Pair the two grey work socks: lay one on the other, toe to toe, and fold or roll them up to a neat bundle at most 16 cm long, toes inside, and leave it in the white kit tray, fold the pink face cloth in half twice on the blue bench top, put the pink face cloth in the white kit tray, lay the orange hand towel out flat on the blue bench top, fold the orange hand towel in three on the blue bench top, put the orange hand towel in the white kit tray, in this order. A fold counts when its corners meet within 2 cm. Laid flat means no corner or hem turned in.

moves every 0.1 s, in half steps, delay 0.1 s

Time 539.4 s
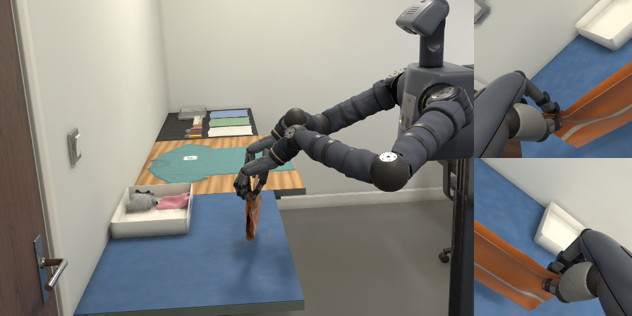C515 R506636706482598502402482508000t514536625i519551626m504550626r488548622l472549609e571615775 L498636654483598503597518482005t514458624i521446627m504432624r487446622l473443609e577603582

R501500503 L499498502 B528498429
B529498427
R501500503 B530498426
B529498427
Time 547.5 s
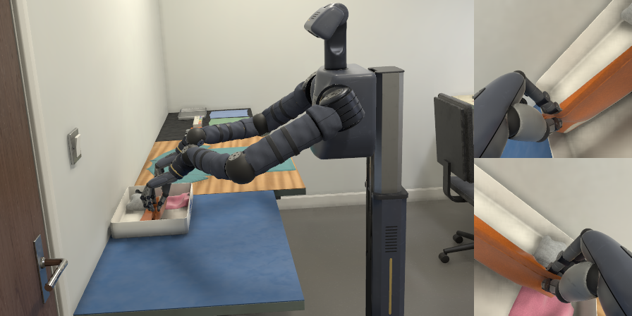C515 R424664765485599499401485497000t514536625i519551626m504550626r488548622l472549609e521621816 L424666712482598487598517492004t513458624i521446627m504432624r487446622l473443609e498616646

L505504499
R500500500500500500500
hold
hold
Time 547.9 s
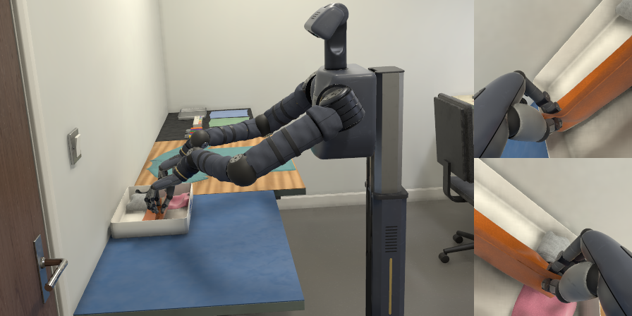C515 R426665765484599500401484497000t514536625i519551626m504550626r488548622l472549609e521621816 L425667712482597486598517492004t513458624i521446627m504432624r487446622l473443609e498617646

R512510500499500502500 L511510502496498502500
R522520501 L521520503490498506500e502506508
R527524502501500503500 L526524503489498507500
R527522502500500504500 L523522504489498507500
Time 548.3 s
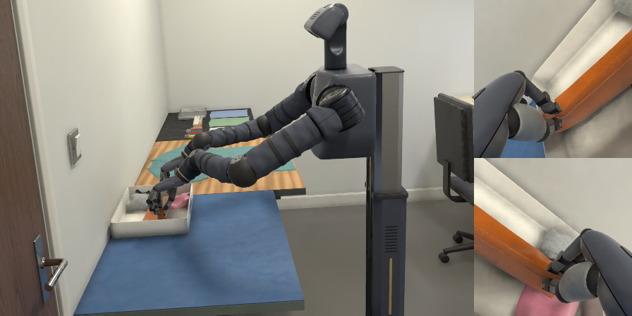C515 R429668765483599499401483497000t514536625i519551626m504550626r488548622l472549609e524623818 L428670713479596481598520492004t513458624i521446627m504432624r487446622l473443609e498618647

R525522501 L521524503489496507500
R521518500499500502500 L518522501491496507500
R516516500501500503500 L515522502493498505500
R513516501501502503500 L512520503493498505500
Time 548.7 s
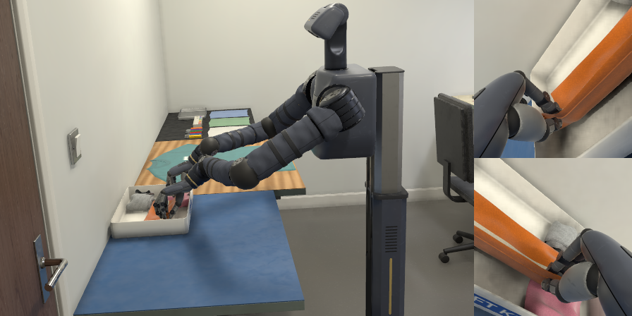C515 R434672765481598499402481497000t514536625i519551626m504550626r488548622l472549609e529625819 L432675713475593474597524493004t513458624i521446627m504432624r487446622l473443609e500621650

R509510501 L509512501
hold
hold
hold
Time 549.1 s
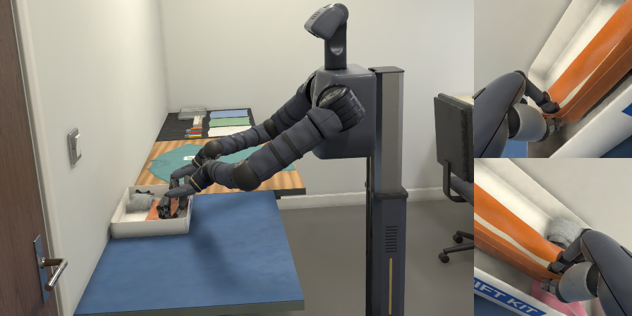C515 R435674765480598499402480498000t514536625i519551626m504550626r488548622l472549609e530626819 L433677713474592471596525493004t513458624i521446627m504432624r487446622l473443609e501622651

hold
Rt503524491 Lt504480492i498517493
R497498501t503517494i502493497m500499498r499504500l499505501 Lt503488495i499510496r500497500l500497500
Rt502503498i502505500m500508500r499514501l498512501 Lt503503499i500497499m500501501r500492500l500493500
Rt501493499i502512501m500515500r500516500l500518500 Lt503514500i502490500r500493499l501492500
R498500499499500497500t500491499i500515500m501513499r501511500l500512500 Lt503517500i500487499r500492499l500492500
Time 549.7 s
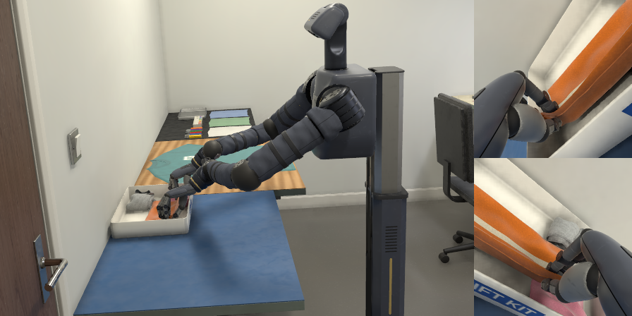C515 R435674765480598499402480498002t515537625i521553626m504554625r487555622l471556610e530626819 L433677713474592471596525493006t513459623i521444626m504432624r487441622l473439609e501622651

Rt500489500i500515500m500510500r501508499l501506499 Lt501515501i500488499r500493500l500492500
R498498499t500495500i500506499m500504500l501504499 Lt500506500i500494499
Ri500501499m500501500 Ll500497500
Lt500499500i500501500
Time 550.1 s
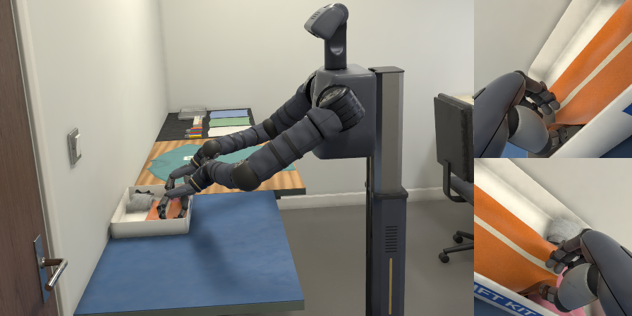C515 R434674765481598499402481498025t515527624i521567626m504566625r488566622l472567609e529626819 L433677713474592471596525493027t515475624i521432625m504433625r487433622l473430609e501622651

R500500500i500499500 Li500501500
hold
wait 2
R501490498501498498500 L503488502501502498500
R501480498500498496500 L505478503502502497500
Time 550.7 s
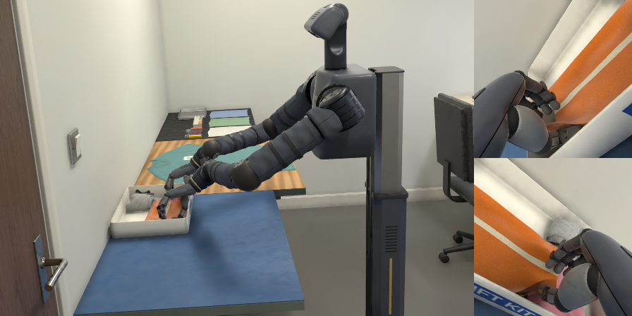C515 R434674765481598499402481498024t515527624i521566625m504566625r488567622l473568609e529625819 L434677713474592471597525493026t515474624i521433625m504433625r487433622l473430609e500622651

R503474499501498494500e489480507 L504472500502502497500
R504472500501498494500e489478510 L507470500503502495500
R509468501501498494500 L511466502505502491500
R509464501500498493500 L514462504506502490500
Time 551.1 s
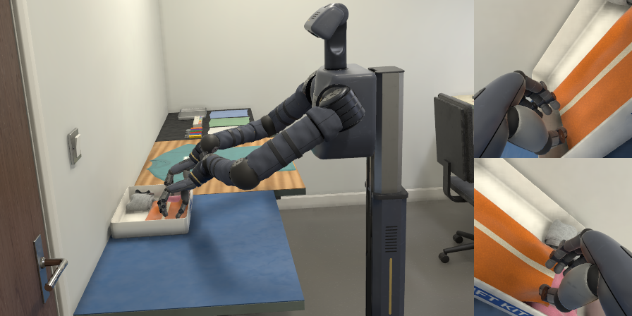C515 R435668765485599500401485496024t515527624i521566625m504566625r488567622l473568609e527621821 L435670714477594474597522491026t515474624i521433625m504433625r487433622l473430609e499620648

R506460501500498493500 L511458504510502487500e490478485
R505460503501498491500 L507456504514502485500
R501464503502498489500 L502460504515502483500
R498472503501496491500 L501470503511500485500
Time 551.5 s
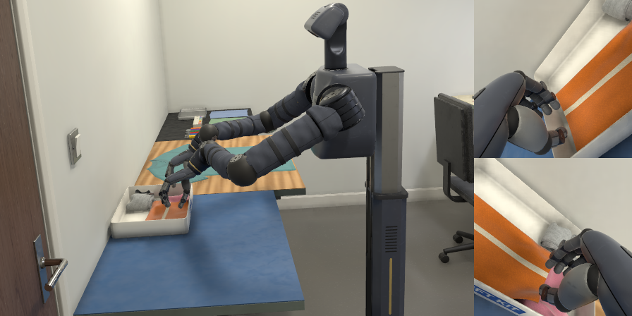C515 R437660765491600500400491495024t515527624i521566625m504566625r488567622l473568609e524617822 L438661715486597482599513491026t515474624i521433625m504433625r487433622l473430609e498616645

R499484502499498495500 L498482503507500492500
hold
R500498500500500500500
hold
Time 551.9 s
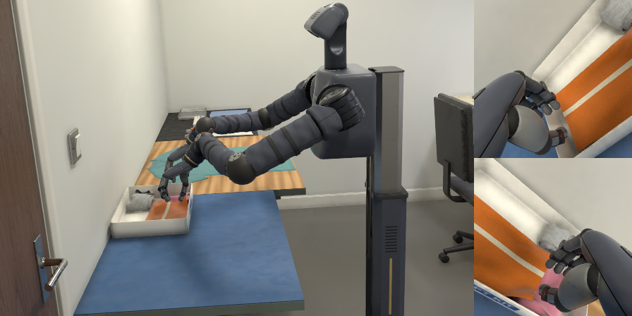C515 R437657766495600499400495494024t515527624i521566625m504566625r488567622l473568609e523616822 L438658716491599487599508491026t515474624i521433625m504433625r487433622l473430609e497615645

L501500498
hold
R497500505499496502500 L503498499501500498500
R494500515500490504500 L504494500503500499500
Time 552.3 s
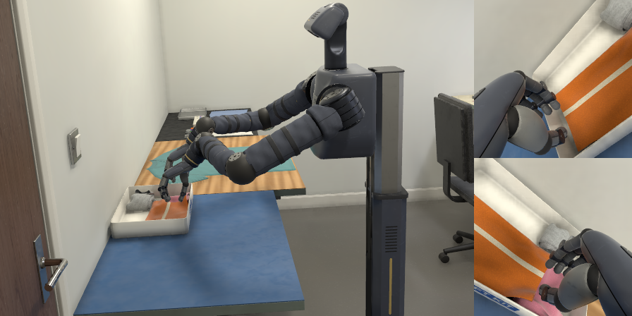C515 R437657766495600500400495493024t515527624i521566625m504566625r488567622l473568609e524616823 L438658716491599487599508492026t515474624i521433625m504433625r487433622l473430609e497615644

R488500528499482506500 L508488502504500500500
R484500539498474508500 L511484502504500500500
R481500544497468510500 L511482502504500500500
R480502546496466511500 L511482502507500500500
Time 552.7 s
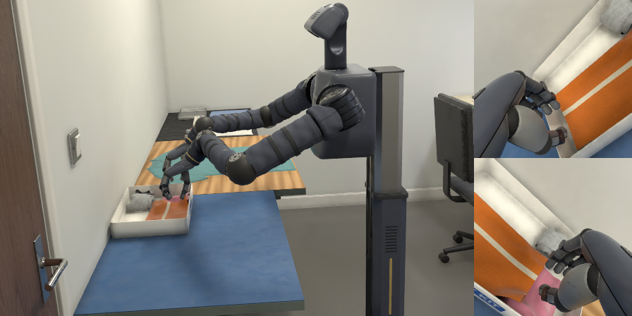C515 R433657772490599497403490477024t515527624i521566625m504566625r488567622l473568609e528613828 L440655716491599490599508492026t515474624i521433625m504433625r487433622l473430609e497615643

R481504549495468513500 L513482501507500500500
R482506550495468513500 L513484501506500501500
R484508551495468513500 L514486504506500501500
R486508552493468512500 L515488502504500500500
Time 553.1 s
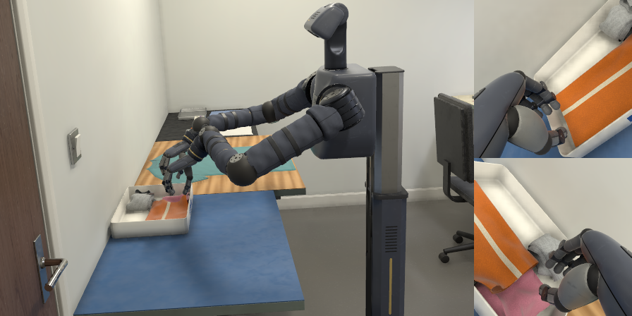C515 R429658783483598490413480455024t515527624i521566625m504566625r488567622l473568609e531610831 L442652717491599495599509492026t515474624i521433625m504433625r487433622l473430609e498615640

R486510552491468511500 L513490501504502500500
R486512547491468511500 L513490501506502501500
R487510541494472510500 L512492500504500500500
R491506532495478509500 L509494501504500500500
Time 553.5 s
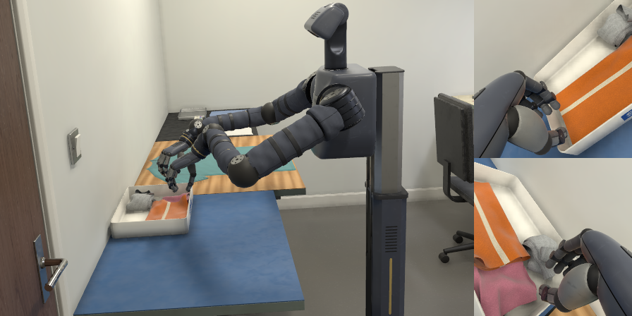C515 R426660794478595479428470438024t515527624i521566625m504566625r488567622l473568609e529614828 L445649717490599499599510492026t515474624i521433625m504433625r487433622l473430609e499616638

R495504520496486507500 L506496501
hold
R500500500500498500500
hold
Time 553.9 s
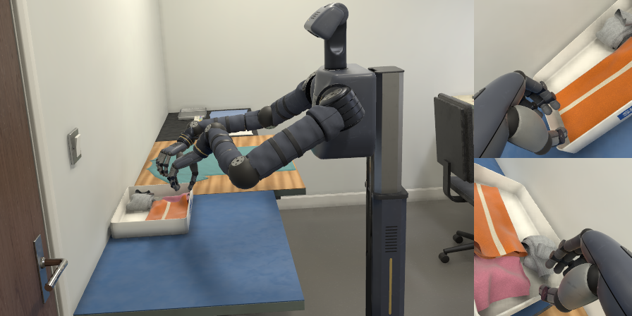C515 R424661797476594475435466432024t515527624i521566625m504566625r488567622l473568609e527615826 L446649717490599501599510492026t515474624i521433625m504433625r487433622l473430609e499616638

hold
R495500497501508503500t500491500i500509500m500509500r500509500l500509500
R487498495500516504500t500483500i500518500m500516500r500515500l500518500e511498509
R482496492497526505500t500476500i500524500m500522501r500522500l499524499e514496513 Le497494498
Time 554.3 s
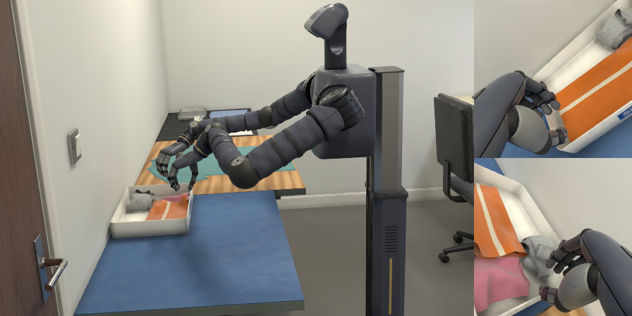C515 R423661797474594476433465435032t515523624i521570625m504570625r488571622l473573609e528615827 L446649717490599501599510492026t515474624i521433625m504433625r487433622l473430609e499616638

R477492489496532507500t500475501i500526500m500525501r500527500l500523495
R475494488497534510500t500479500i500522499m500523500r500524500l500517494
R475494488497534510500t500486499m500516499
R478494490495532509500t500493498
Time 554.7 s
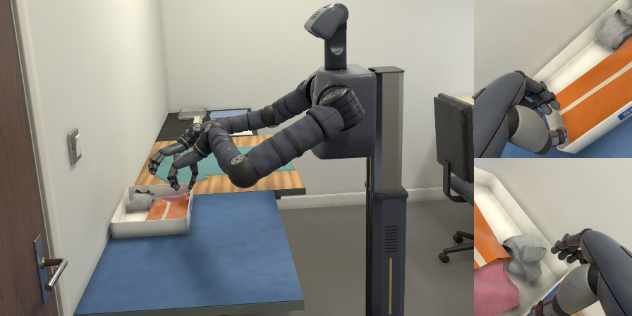C515 R418659795464591481421459454092t515494625i521602625m504600626r488602622l472599605e530614829 L446649717490599501599510492026t515474624i521433625m504433625r487433622l473430609e498615638

R480494491496528507500
R483496490496524507500
R482496487498524508500
R482500487498524508500
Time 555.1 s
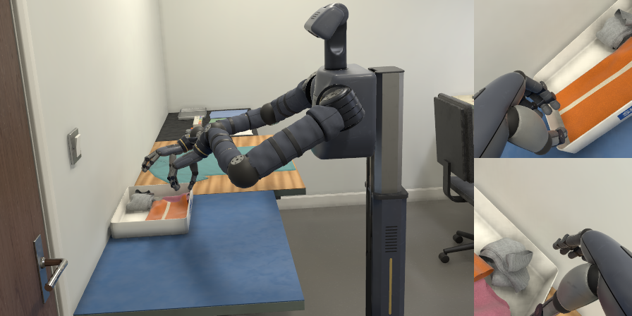C515 R413658793456589487416454471096t515489623i521604625m504604625r488605622l472603603e530614828 L446649717490599500599510492026t515474624i521433625m504433625r487433622l473430609e498615638

R482504494496526507500
R485516503499524506500
R490526506500522507500
R493532508499518506500
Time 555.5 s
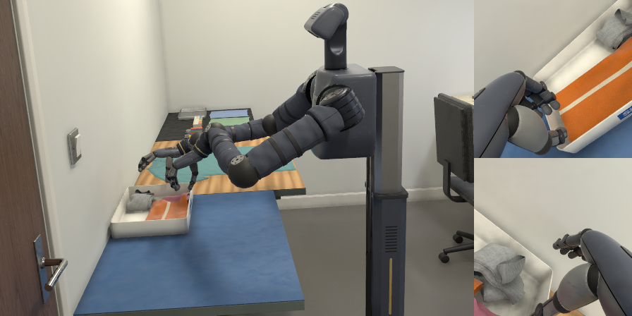C515 R409660792449586493415449488096t515489623i521604625m504604625r488605622l472603603e531628819 L446649717490599500599510492026t515474624i521433625m504433625r487433622l473430609e498615638

R495534509500514504500
R496534507501512505500
R498528503500508504500
R501514503
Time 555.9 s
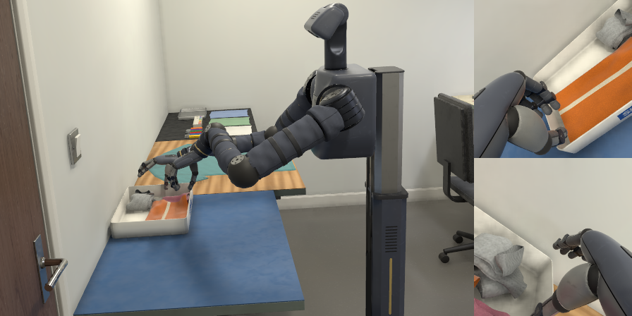C515 R408668794446584498416446497096t515489623i521604625m504604625r488605622l472603603e533636812 L446649717490599500599510492026t515474624i521433625m504433625r487433622l473430609e498615638

R501502503502502501500
hold
hold
R499506497
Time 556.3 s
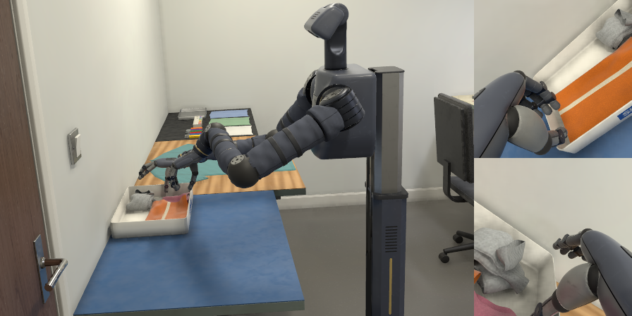C515 R408669794445584499416445498096t515489623i521604625m504604625r488605622l472603603e533636811 L446649717490599500599510492026t515474624i521433625m504433625r487433622l473430609e498615638

R501514498
R500518500
R500518500
R500518500498500499500
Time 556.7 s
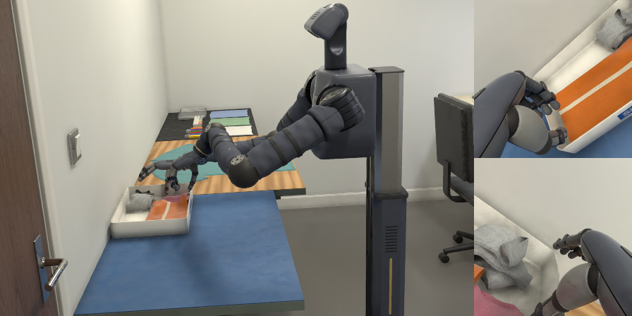C515 R408672794445584499416445498096t515489623i521604625m504604625r488605622l472603603e533638809 L446649717490599500599510492026t515474624i521433625m504433625r487433622l473430609e498615638

R500516500
R501508498
hold
hold
